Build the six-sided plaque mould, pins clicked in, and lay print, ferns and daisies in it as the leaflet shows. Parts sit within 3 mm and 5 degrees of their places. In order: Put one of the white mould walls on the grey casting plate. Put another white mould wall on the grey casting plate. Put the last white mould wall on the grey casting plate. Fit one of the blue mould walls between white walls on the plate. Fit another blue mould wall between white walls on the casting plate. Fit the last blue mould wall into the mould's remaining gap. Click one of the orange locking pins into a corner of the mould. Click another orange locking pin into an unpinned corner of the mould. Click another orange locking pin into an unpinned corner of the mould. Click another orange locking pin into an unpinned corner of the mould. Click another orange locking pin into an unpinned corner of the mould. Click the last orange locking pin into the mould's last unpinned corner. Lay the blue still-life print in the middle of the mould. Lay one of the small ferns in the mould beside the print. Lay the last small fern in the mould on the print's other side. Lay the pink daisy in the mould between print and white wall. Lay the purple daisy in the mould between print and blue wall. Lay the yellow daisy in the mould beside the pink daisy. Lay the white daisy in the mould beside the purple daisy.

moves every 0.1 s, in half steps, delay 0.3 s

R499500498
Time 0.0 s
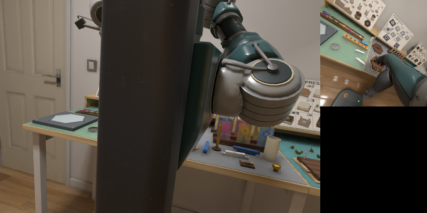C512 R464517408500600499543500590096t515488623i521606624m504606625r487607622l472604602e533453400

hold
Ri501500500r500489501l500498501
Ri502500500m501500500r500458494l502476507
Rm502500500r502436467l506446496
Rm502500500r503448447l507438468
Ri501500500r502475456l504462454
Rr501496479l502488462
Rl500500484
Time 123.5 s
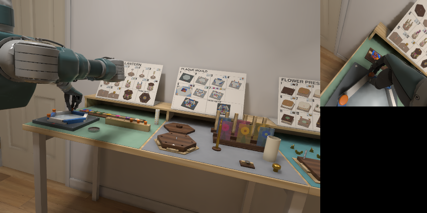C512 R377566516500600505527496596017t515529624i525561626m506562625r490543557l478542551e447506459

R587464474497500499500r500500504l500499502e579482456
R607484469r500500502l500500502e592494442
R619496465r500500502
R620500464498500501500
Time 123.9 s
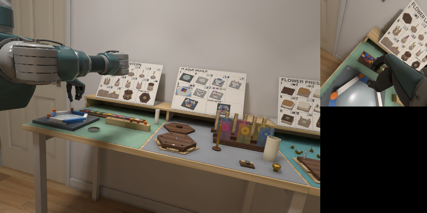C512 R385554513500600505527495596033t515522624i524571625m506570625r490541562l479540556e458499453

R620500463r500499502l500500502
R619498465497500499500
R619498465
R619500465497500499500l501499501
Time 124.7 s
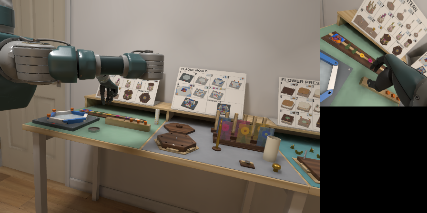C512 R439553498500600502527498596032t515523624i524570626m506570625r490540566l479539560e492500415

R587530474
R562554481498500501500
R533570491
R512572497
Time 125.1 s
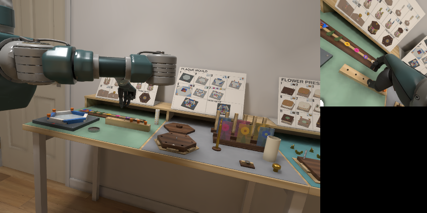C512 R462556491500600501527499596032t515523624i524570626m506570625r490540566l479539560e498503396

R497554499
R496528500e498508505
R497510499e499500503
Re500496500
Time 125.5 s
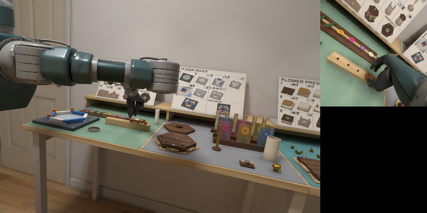C512 R466570490500600500527500596032t515523624i524570626m506570625r490540566l479539560e498508393

hold
hold
R497502499499502498500t500503500i500496500m500498500
R496502502t500505500i500494500m500495500
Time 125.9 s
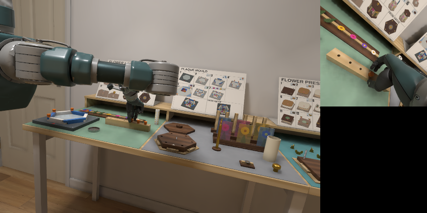C512 R466571490500600500527500596032t515523624i524570626m506570625r490540566l479539560e498508394

Ri500494500
Rt500504500i500494500m500495500
Rt500504500i500494500m500495500
Rt500504500i500494500m500495500
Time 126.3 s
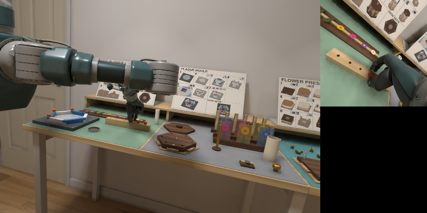C512 R466571490501600500528500596024t515527624i524565626m506566625r490540566l479539560e498508394

Rt500504500i500494499m500495500
Rt500504500i500493499m500495500
Rt500499500i500499500m500495500
Rm500495500
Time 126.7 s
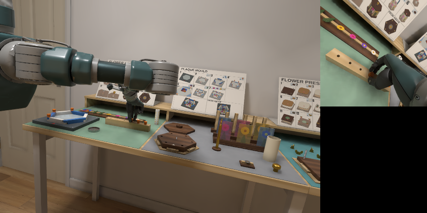C512 R466571490500600500528500596014t515531624i524559626m506560625r490540566l479539560e498508394

Rm500495500
Rt501508499i499495499m500498499l500500499
Rt502517495i498490497m499494496r500500497l500500498
Rt503525491i497487495m499491494l501500497
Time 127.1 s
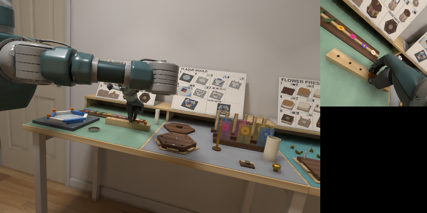C512 R466571490501600500528500596012t515530625i524558626m507556626r490540566l479539560e498508394

Rt502521492i498489495r500500497
R495500498t502520493i498488495r500500497l501501497
Rm500492496r500500497
Rr500500497l500500498
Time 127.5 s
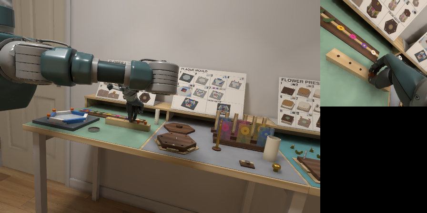C512 R466571490500600500528500596008t515533624i524557626m506555624r490540563l479539557e498508394

Rr500500497l500500498
hold
R497494499r500501497l500501498
R497486499
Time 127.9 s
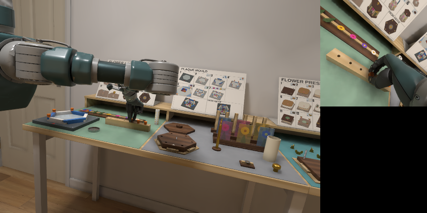C512 R466571490501600500528500596008t515533624i525556626m507555625r490540560l479539555e498508394

R497466499
R497446499r499501499l500501499
R487430495500502500500
R472426491500504500500
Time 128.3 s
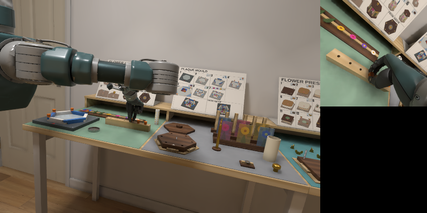C512 R466568490500600500528500596008t515533624i525556626m507555625r491541557l479540552e498507394

R444438485500510500500i496488495r500501499l500501499
R412460478500516500500t502521493i496487495
R387482472500522500500r500502499
R374494467500524500500t502524491i497485494m499490495e476486585
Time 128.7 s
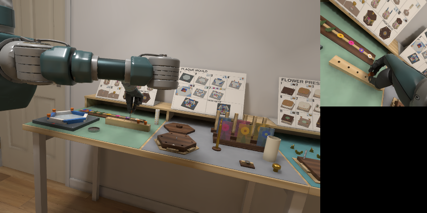C512 R463556489500600500530500595008t515533624i525556626m507555625r490541557l478541552e498502395

R370500465500524500500t502526490i496484494m498489495e463484602
R370500465498524501500t503527488i496483493m498488494
R370500465498524501500
R367500464498524501500e409468630
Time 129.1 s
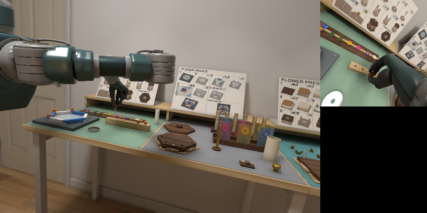C512 R439552483500600500545500589007t515533624i525556626m507555625r490543556l478542551e493499412

R366500465498524501500t504525489i494483492m500492496e384428624
R368500466500524500500e357398609
R385514469500522500500e361422584
R410532474500518500500t504524490i493482492m501492496e386470563
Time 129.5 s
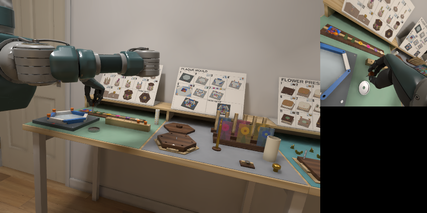C512 R413552475500600500560500580004t514536623i527556626m505552624r490543556l478542551e474491439

R443542483498512501500e420492541
R472540491498506501500e453498522
R491528495i494479491m500493497e480502510
R496514497t500517494i495481492m500498499
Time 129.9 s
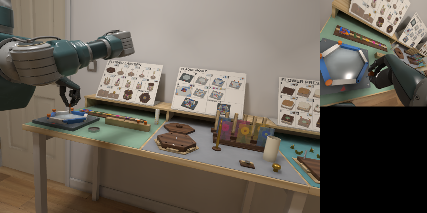C512 R390558469500600500571500570005t515536623i525558626m506552624r490543556l478542551e449481454

Rt498517494i498483494m500501500
Rt495517494i501480492m501505502
Rt495517494
Rm500499500
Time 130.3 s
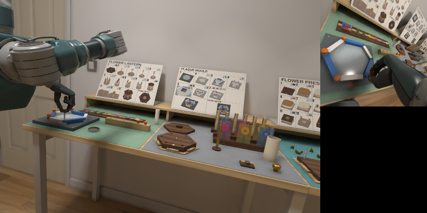C512 R389561469500600500572500570004t520535624i521560627m506548622r490543556l478542551e446481455

R500500500
hold
hold
hold
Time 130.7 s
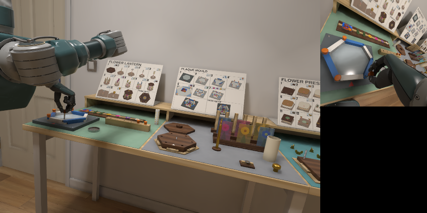C512 R389561469500600500572500570005t514535623i526557626m506553625r490543556l478542551e446481455

R498502496506500495500t503513495i495486494m500498499e492508506
R498502496511500490500t503511497i495487495m500499500e481514511
R496504497t503509498i495488496e487520511
R496504497503500496500t502509498i496489496m501500500e499522507
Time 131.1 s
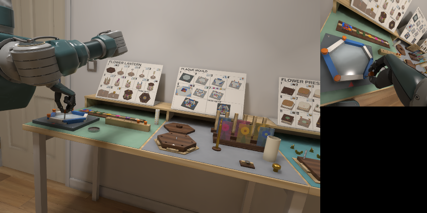C512 R390561469500600500572500570005t513535623i526557626m506553625r490543556l478542551e446481455

Rt502508498i497489496e504516503
Ri498489496m501501500
Ri498490496
Rm500501500
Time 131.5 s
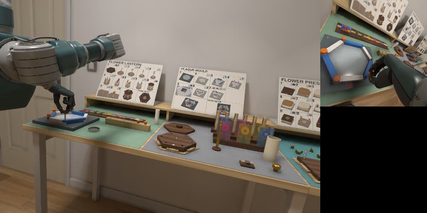C512 R389562469505600505571493570007t514534624i524558627m506553625r490543556l478542551e444485457

Rt501507498
R500500500500500504500i497490497
R502502499502500508500
R501506497502500508500t501506498
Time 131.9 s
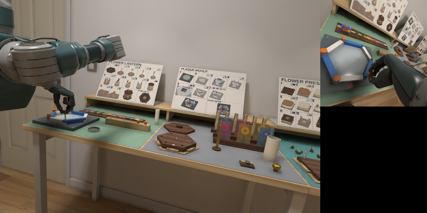C512 R389562469505600505571493570007t515534624i525558626m506553624r490543556l478542551e444485457

R499510498
R498510501
R496510502
R496510500
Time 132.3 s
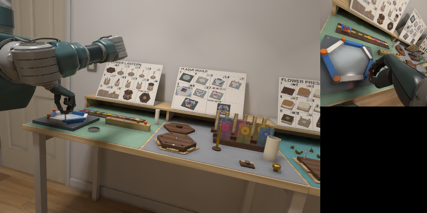C512 R390563469500600506572496570007t515534624i525558627m506553624r490543556l478542551e447486456

R497512499
R497512499
R497512499
R496512497t501508498
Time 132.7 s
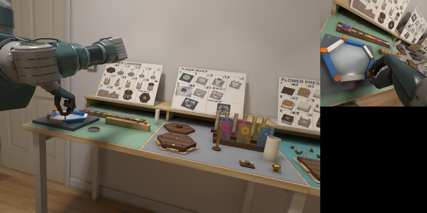C512 R390565469500600506572496570007t515534624i525558626m506553624r490543556l478542551e446488457

R499496498t501509498i497489496
hold
hold
hold
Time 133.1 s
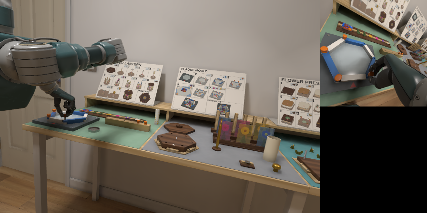C512 R389567469500600506572496570007t515534624i525558627m506553624r490543556l478542551e446489457

hold
hold
R497500499t503515495i495484493m500498499r500500501
Rt503522492i495480492m500495498
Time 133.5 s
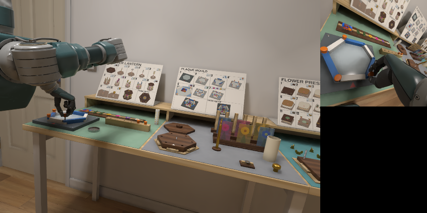C512 R390566469500600506572496570007t514534624i525558626m506553624r490543556l478542551e446488457

R496502497t503519493i496482492m500496498
R496506497t503515495i496484494m500499500r500500499
R497510499i494484493
R497512499t504517494i494483493m500498499
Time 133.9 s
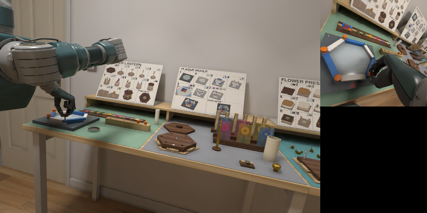C512 R389566469500600506572496570005t514535624i527557626m506553624r490543557l478542551e446488457

R499512498t504520493i495481492m500497499
R499514498t504522491i495480491m500496498
R497516499
R497518499i497481492m500497499e502524504
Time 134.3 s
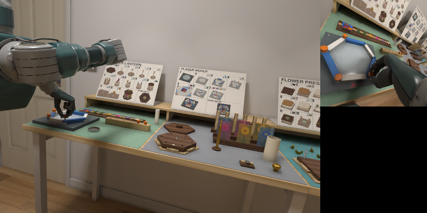C512 R389568469500600506572496570006t515535624i524558626m506552624r490543556l478542551e446489457

R497518499m500498500e504530503
R499516498i496479491
R499514498
R497516499t503521492i496481492
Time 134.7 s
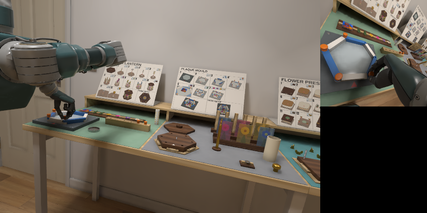C512 R389570469500600506572496570005t515536623i526558626m506552624r490543556l478542551e446492458

R497516499i501481492m501501500
hold
R498500501t501523491i498484494m500495497
hold
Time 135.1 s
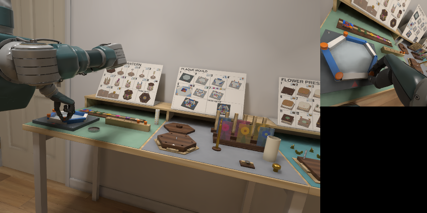C512 R389571469500600506572496570005t517535624i523559626m505550623r490543556l478542551e446494458

hold
hold
hold
hold
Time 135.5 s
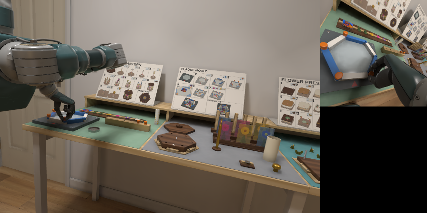C512 R389571469500600505572496570004t517535624i526559626m506550623r490543556l478542551e446493458

R498500501t500514495i497490496m500497498
R498498501t500502500i499498500m500499500
Rt500499500i500501500m500501500
R498494501t500499500i500501500m500502500
R497484499t500499499i500502499
R497470499t500498500i500502500m500503500
R497444499t499493500i499508500m500512501r500498502l500499502e503448488
R502422499t499489500i499510499m500518501r500499504l500499503e508420476
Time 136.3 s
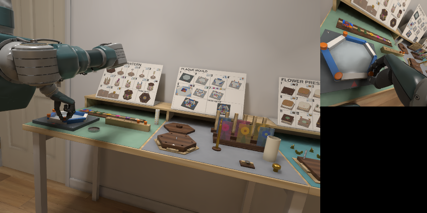C512 R389569469500600506572496570010t517532624i526561626m506552623r490543556l478542551e447492458

R521418503499496498500t499492500m500515501r500498507l501498506e532420460
R546432509497492499500t499497500i499504499m500508501l500499504e567446446
R581458517498486501500i499501500r500500504
R606480522498482501500r500500502l500500502
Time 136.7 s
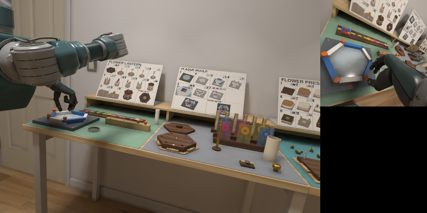C512 R391555470500600506571496570031t516523624i525570625m506568624r490542560l478541554e449479453

R620494524497478499500r500500502
R622498523499478498500i500499500r500500502e620530380
R622498523499478498500r500500502l501500501
R623498525499480498500r500499501
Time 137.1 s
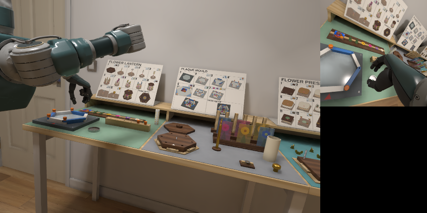C512 R412550474499600503562498579032t515523624i524571625m506570625r490541564l478540558e473476434

R622498528498480496500r500499501l500500501
R621498526498478496500l500499501
R621498526499478498500
R622500523499478498500
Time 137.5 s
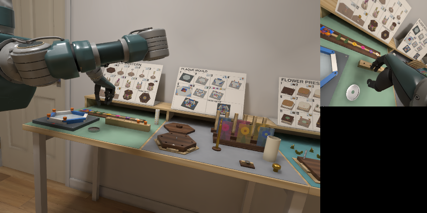C512 R441550480500600502547499588032t515523624i524570625m506570625r490540566l479540559e491483408

R615506522499480498500
R603516521499482498500e508516456
R577542516499486498500e507522477
R547566511499490498500e505528493
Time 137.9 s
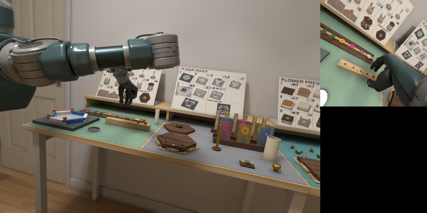C512 R466551486500600501533500594032t515523624i524570625m506570625r490540566l479539559e497490390

R520582504
R505578502
R497556499
R496530497
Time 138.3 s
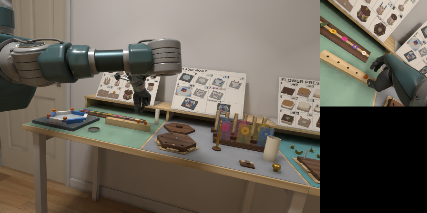C512 R476565488500600499527501596032t515523624i524570625m506570625r490540566l479539559e498494388

R496510497
R497502499
hold
hold
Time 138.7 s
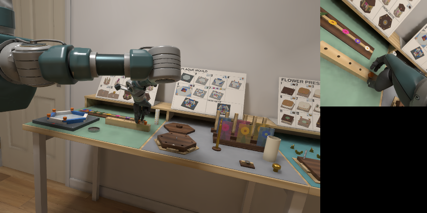C512 R476571487500600500528500596032t515523624i524570625m506570625r490540566l479539559e499498390

R496502500t500504500i500495500m500496500
hold
R498502501t500504500i500495500m500496500
Rt499504500i500495500m500496500
Ri500495500m500496500
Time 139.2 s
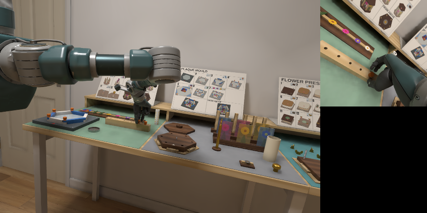C512 R476571488500600500528500596025t516527624i524566625m506567625r490540566l479539559e498498390

Rt500503500i500495500m500496500
Rt500503500i500495500m500496500
Rt500504500i500495500m500496500
Rt500504500i500495500m500496500
